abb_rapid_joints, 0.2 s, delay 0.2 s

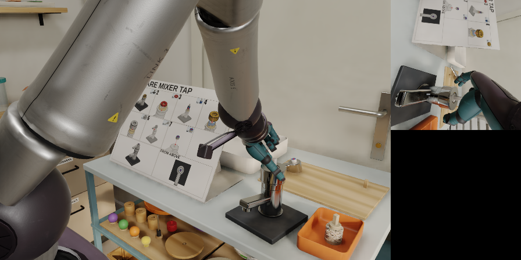R joints 43 37 47 114 34 -14 -112, 598 -18 134, 46 -39 -80, 66 75 1, 80, tips 15 -1 124, 24 95 126, 7 94 126, -10 41 64, -22 39 59. Torso joints 680. Base. Camera -39 -345 462, 71 62 -32, 66 -75 -1
MoveAbsJ [42.7,36.9,47.0,114.5,33.8,-13.5,-111.9], vmax, fine, tool0;
g_MoveTo 80.4;
Set_thumb [15.1,-1.0,124.4];
Set_index [23.6,94.7,125.7];
Set_middle [6.6,94.2,125.6];
Set_ring [-9.8,40.6,64.1];
Set_little [-21.8,39.4,58.6];
Set_torso [679.7];
Set_base [0.0,0.0,0.0];

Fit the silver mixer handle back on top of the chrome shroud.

MoveAbsJ [25.6,25.7,27.7,108.1,46.7,-1.2,-109.3], vmax, fine, tool0;
g_MoveTo 74.5;
Set_thumb [15.2,4.4,124.6];
Set_index [23.6,94.1,125.7];
Set_middle [6.6,92.2,125.6];
Set_ring [-9.8,40.6,65.1];
Set_little [-21.1,38.4,59.3];
Set_base [0.0,0.1,0.0];
